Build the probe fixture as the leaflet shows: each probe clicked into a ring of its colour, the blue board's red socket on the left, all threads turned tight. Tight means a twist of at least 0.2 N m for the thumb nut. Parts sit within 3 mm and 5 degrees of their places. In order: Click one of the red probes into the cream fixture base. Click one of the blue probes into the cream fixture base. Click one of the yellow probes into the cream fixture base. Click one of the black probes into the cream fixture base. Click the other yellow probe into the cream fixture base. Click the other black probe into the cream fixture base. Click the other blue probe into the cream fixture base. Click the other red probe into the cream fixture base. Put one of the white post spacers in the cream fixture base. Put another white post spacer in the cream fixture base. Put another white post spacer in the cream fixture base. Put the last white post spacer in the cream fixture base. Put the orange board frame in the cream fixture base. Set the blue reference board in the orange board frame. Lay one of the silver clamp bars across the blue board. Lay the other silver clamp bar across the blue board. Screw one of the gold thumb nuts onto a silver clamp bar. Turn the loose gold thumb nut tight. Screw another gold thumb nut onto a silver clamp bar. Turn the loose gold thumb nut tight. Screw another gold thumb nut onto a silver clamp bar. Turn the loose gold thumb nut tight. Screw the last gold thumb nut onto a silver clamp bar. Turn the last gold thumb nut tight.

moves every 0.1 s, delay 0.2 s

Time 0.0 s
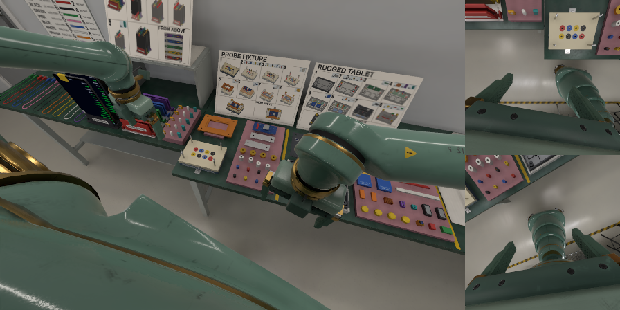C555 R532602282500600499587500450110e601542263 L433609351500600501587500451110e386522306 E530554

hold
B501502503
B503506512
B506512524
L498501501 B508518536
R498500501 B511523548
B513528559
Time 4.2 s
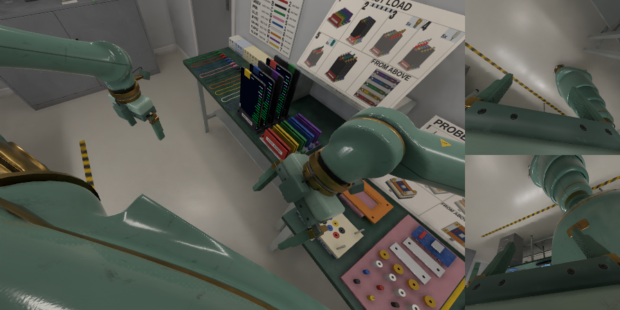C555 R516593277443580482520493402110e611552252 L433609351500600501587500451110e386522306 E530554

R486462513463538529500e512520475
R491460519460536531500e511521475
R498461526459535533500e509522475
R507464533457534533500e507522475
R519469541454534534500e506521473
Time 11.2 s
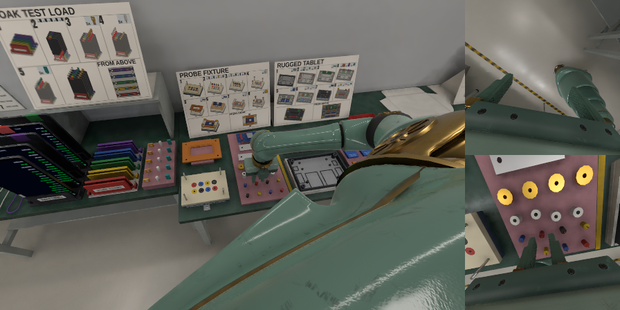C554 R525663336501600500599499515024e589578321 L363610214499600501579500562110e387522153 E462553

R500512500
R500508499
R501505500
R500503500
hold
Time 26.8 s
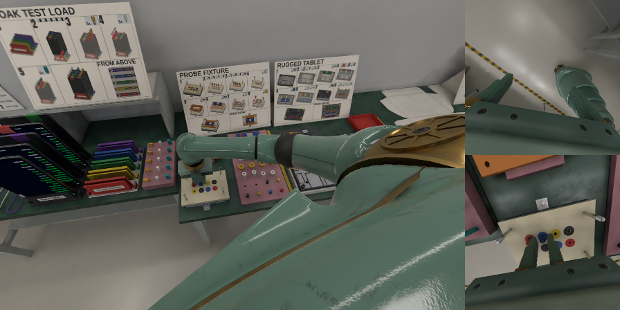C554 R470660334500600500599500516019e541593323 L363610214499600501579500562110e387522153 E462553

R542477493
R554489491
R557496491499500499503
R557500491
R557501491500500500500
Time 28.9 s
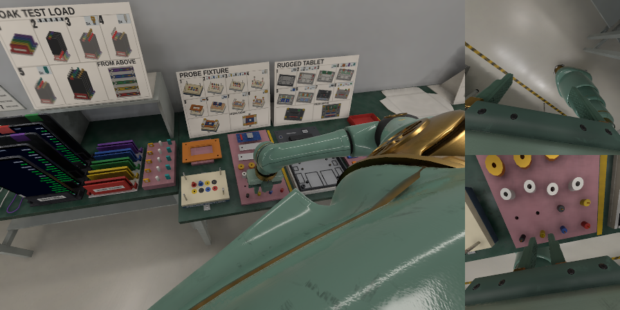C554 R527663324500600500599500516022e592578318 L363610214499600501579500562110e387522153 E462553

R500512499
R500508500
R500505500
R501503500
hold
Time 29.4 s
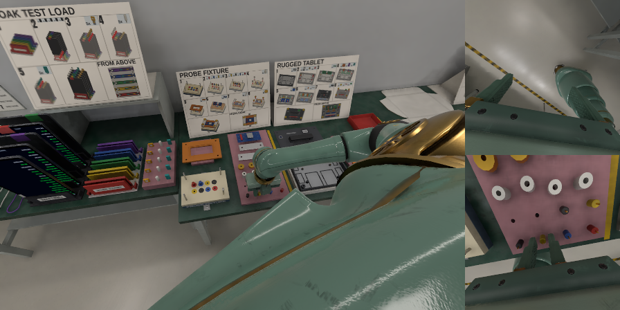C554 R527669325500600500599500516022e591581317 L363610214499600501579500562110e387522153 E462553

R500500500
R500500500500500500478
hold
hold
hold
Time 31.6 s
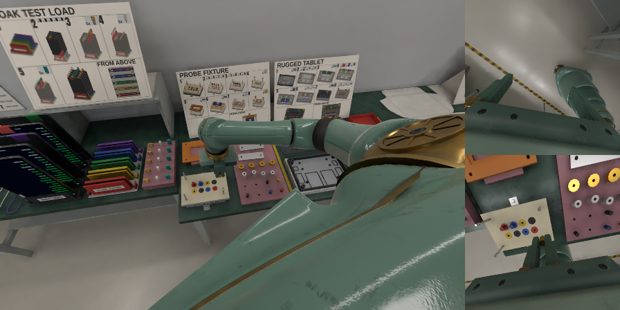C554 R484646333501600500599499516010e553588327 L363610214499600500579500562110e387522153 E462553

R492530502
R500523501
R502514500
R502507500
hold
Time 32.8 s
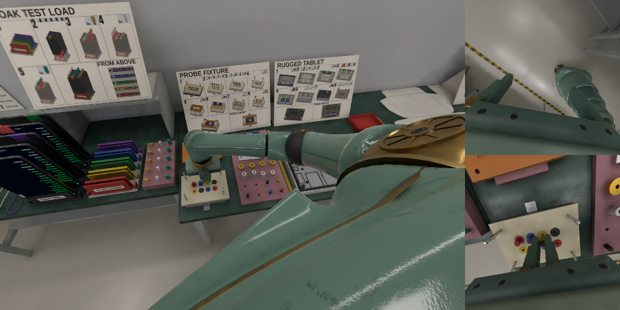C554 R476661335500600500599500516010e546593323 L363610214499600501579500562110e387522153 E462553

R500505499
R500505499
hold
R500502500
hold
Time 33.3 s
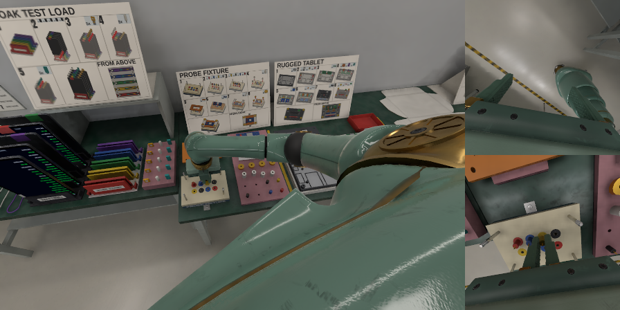C554 R476663335500600500599500516010e545594322 L363610214499600501579500562110e387522154 E462553

hold
R500504500
R500507500
R500509500
R500509500
R500509500
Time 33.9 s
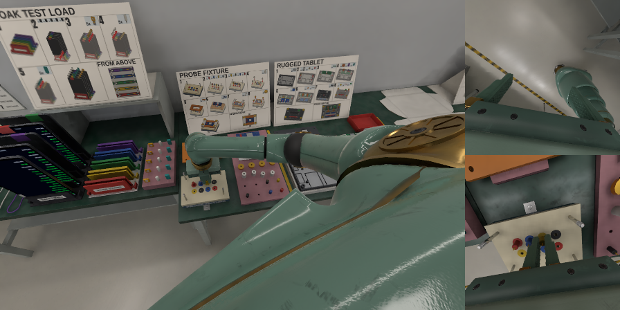C554 R476664336500600500599500516010e545594322 L363610214499600501579500562110e387522154 E462553

hold
hold
R500502500
R500500500500500500510
R500500500500500500509
R500498500
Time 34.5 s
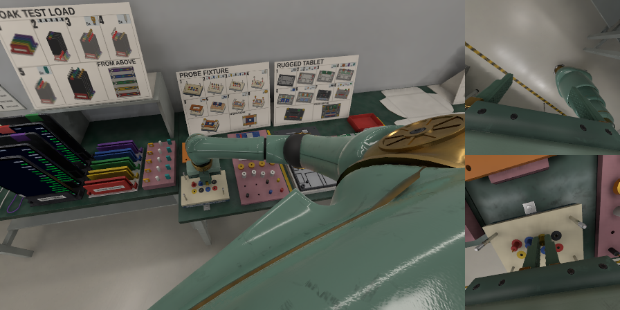C554 R476665335500600500599499516020e545595322 L363610214499600501579500562110e387522153 E462553

R500492500
R500484500
R503474499
R508467497
R522469493
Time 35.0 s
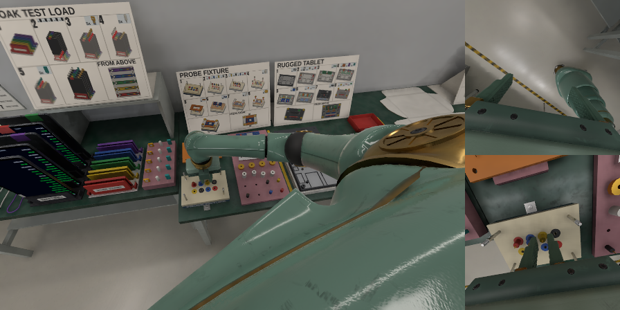C554 R476659335500600500599500516019e547593323 L363610214499600501579500562110e387522153 E462553

R536476489499500500503
R547487485
R550495484
R552499484
R551502484
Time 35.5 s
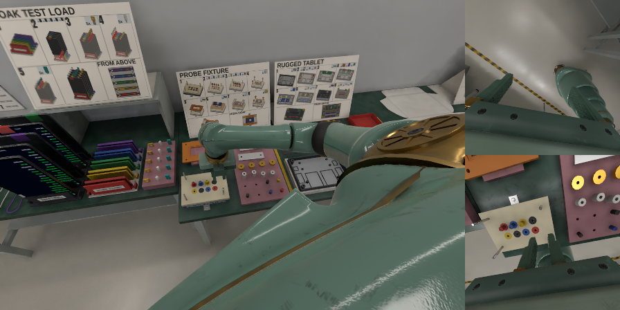C554 R494649329499600500599501516022e566587326 L363610214499600501579500562110e387522153 E462553

R546512485
R539522488
R524527493
R510527497
R503520499
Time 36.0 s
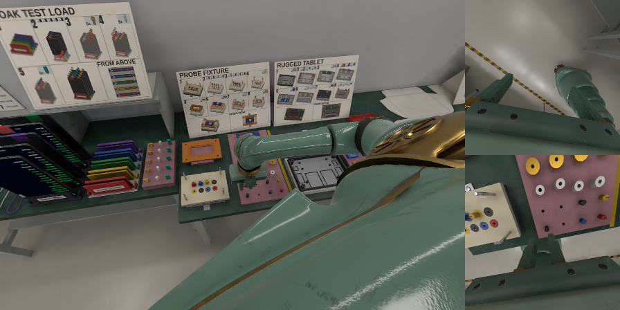C554 R515656323500600500599500516022e584582321 L363609214499600501579500562110e387522153 E462553

R501512500
R500504500
hold
hold
hold
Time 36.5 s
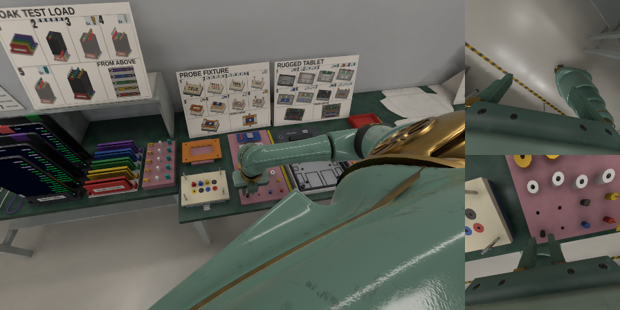C554 R515662323500600499599500516022e584584319 L363610214499600501579500562110e387522153 E462553

R500504500
R501508500
R501513500
R500514500
R500512500
R500508500
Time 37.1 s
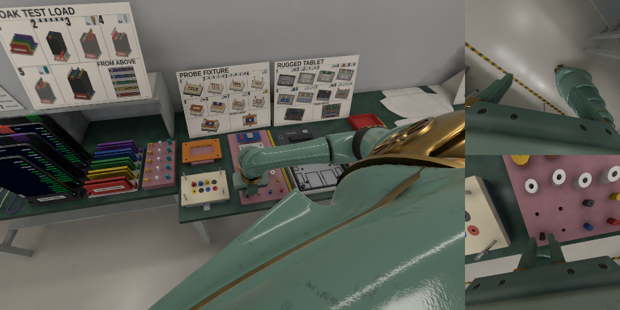C554 R515667323500600499599500516022e583586318 L363610214499600501579500562110e387522153 E462553

R500505500
R500503500
hold
hold
R500500499500500500478
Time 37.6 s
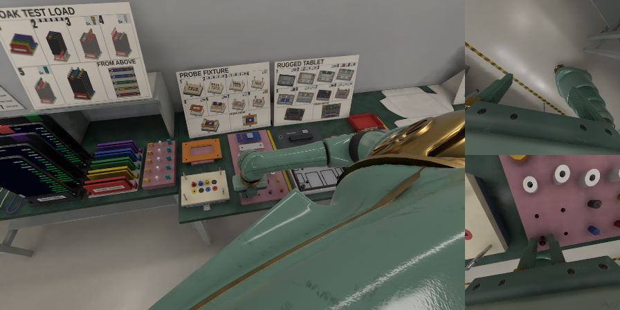C554 R515669323500600499599500516022e582587317 L363610214499600501579500562110e387522153 E462553

hold
hold
hold
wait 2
R500492500
R500483500
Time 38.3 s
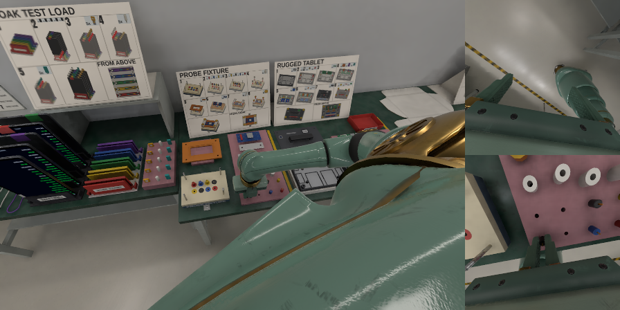C554 R515669323500600499599500516010e582587317 L363610214499600501579500562110e387522153 E462553

R500472500
R498465501
R489459505
R478459509
R465469514
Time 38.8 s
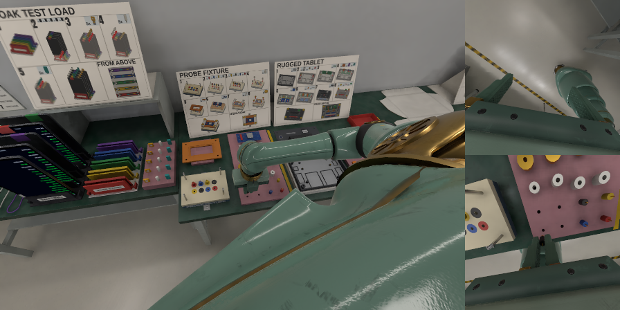C554 R513655323500600500599500516010e584582321 L363610214499600501579500562110e387522153 E462553

R456481518
R451492520
R451499520
R457513517
R467525513
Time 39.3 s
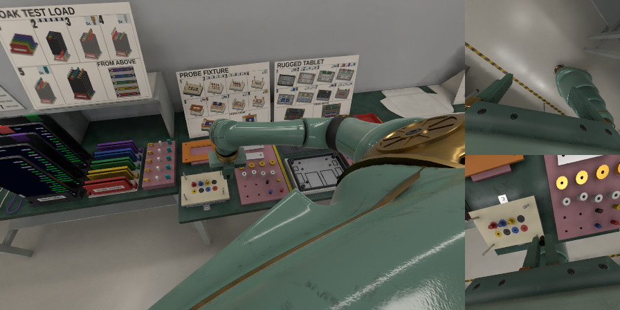C554 R492646333501600499599499516010e563586328 L363610214499600500579500562110e387522153 E462553

R481531508
R493530503
R500522500
R501513500
R501506500
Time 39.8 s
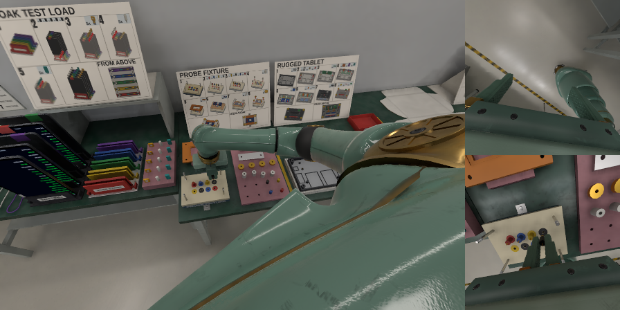C554 R482659336500600499599500516010e552592324 L363610214499600501579500562110e387522153 E462553

hold
hold
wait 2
R500501500
R500503500
R501505500
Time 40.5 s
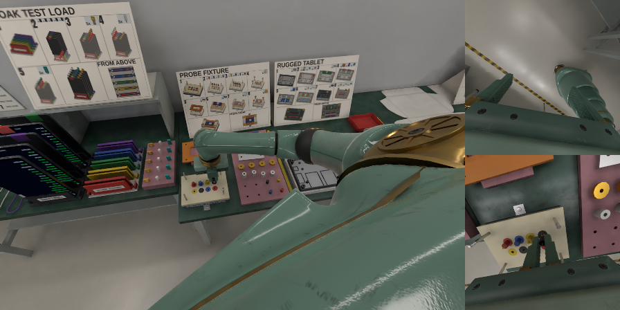C554 R483661336500600500599500516010e552593324 L363610214499600501579500562110e387522153 E462553

R501506500
R500505500501501500500
R500503500
hold
hold
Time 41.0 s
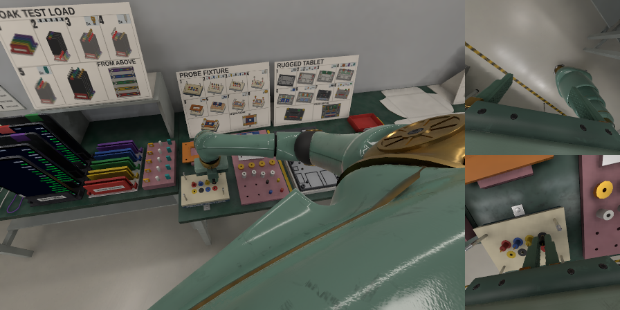C554 R482663337500600500599500515010e552593323 L363610214499600501579500562110e387522154 E462553

R500504500
R500507500
R500509500
R500509500
R500509500
hold
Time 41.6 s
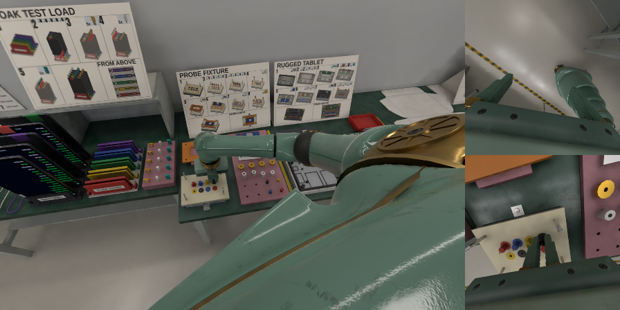C554 R482664337500600500599500515010e551594323 L363610214499600501579500562110e387522154 E462553

hold
R500502500
R500500500500500500510
R500500500500500500509
R500498500
R500492499
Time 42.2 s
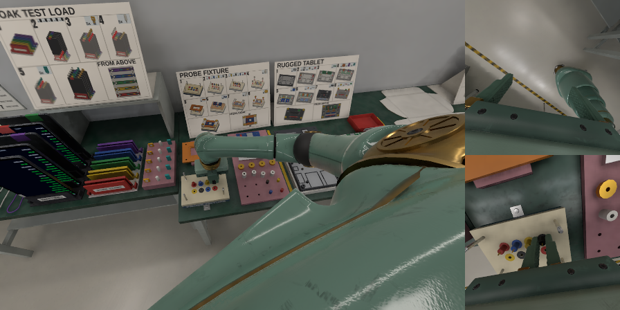C554 R483665336501600500599499515020e552594322 L363610214499600501579500562110e387522153 E462553

R501484499
R504474500
R509467501
R524469501
R539476502
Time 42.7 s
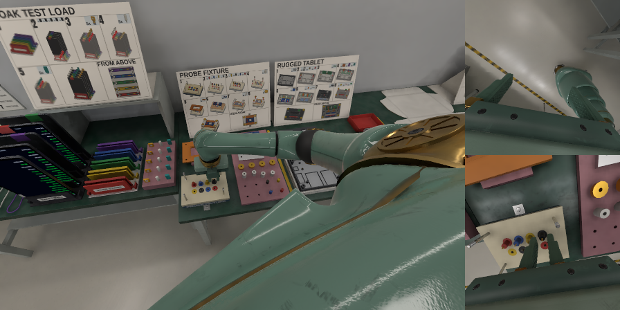C554 R484657336500600501599500515019e555591325 L363610214499600501579500562110e387522153 E462553

R550486502
R554494502499500500503
R555499502
R555500503
R555500503
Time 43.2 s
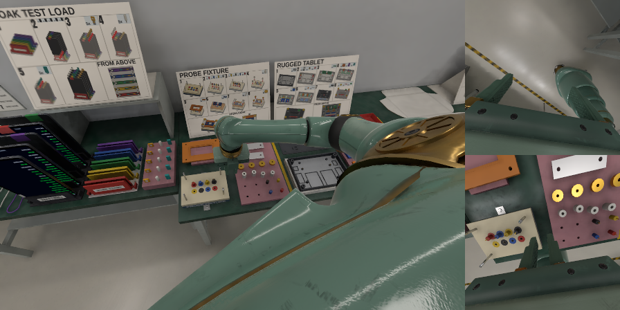C554 R505648337500600500599500515022e578580326 L363610214499600501579500562110e387522153 E462553

R554500503
R555500503
R554502502
R549510502
R540520502
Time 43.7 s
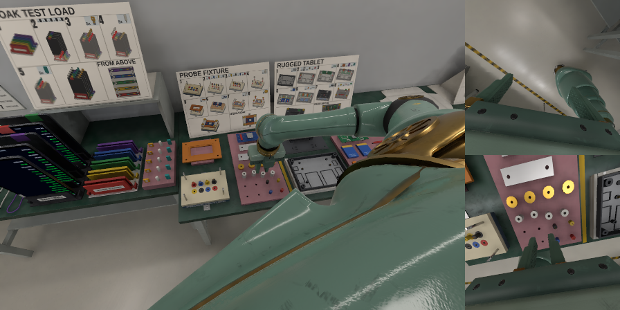C554 R534649339500600500599500515022e599562322 L363610214499600501579500562110e387522153 E462553

R525527502
R511527501
R503521499
R500512499
hold
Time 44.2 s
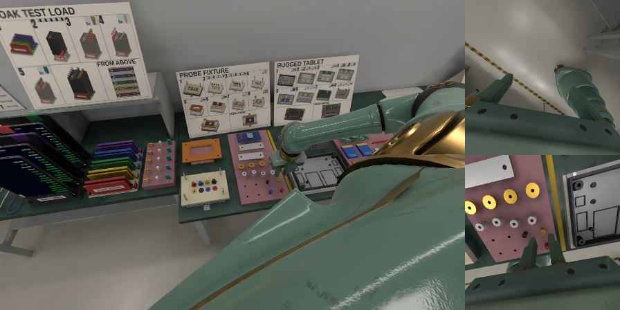C554 R548660339500600499599500515022e602561319 L363610214499600501579500562110e387522153 E462553

R500501500
hold
hold
R500503500
R499508500
R499512500
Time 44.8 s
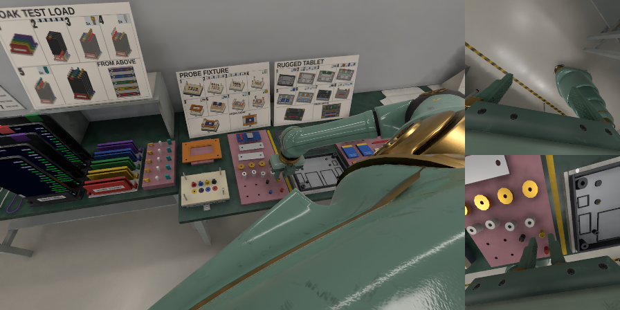C554 R548662339500600500599500515022e601563319 L363610214499600501579500562110e387522153 E462553

R500514500
R501512500
R501509500
R500505500
R500503500
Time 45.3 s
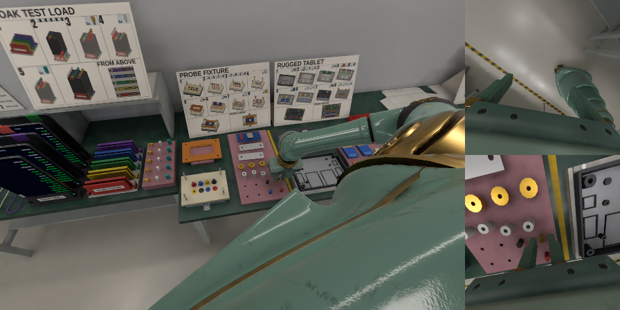C554 R548668339500600499599500515022e600568318 L363610214499600501579500562110e387522153 E462553

hold
hold
R500500499500500500478
hold
hold
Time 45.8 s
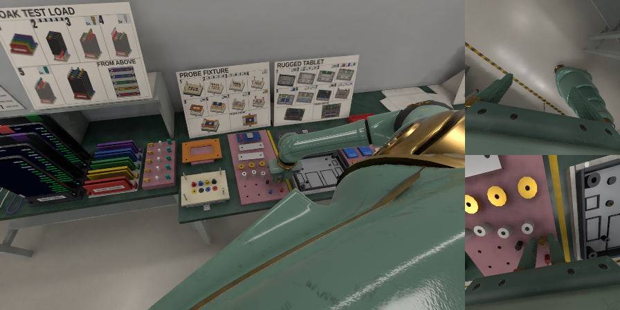C554 R548669339500600500599500515022e599568318 L363610214499600501579500562110e387522153 E462553

hold
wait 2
R500492500
R500483500
R499472500
R496464499
